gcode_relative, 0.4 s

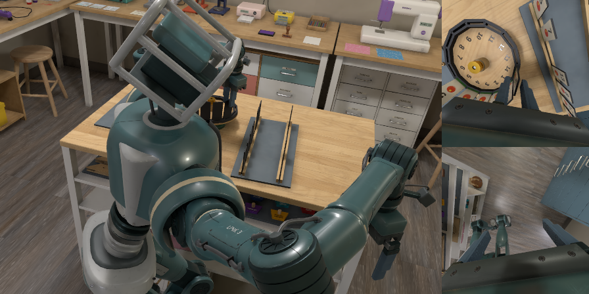R 343 -337 254, 0 0 -100, 0 -100 0, 110. L 355 499 140, 0 7 -100, 38 -92 -7, 22. Base. Camera -115 -772 835, 28 78 -55, 95 -29 7

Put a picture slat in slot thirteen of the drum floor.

T2 G91 G1 X24.5 Y-37.0 Z34.8 A-2.0 B-0.2 C16.3 S19.0
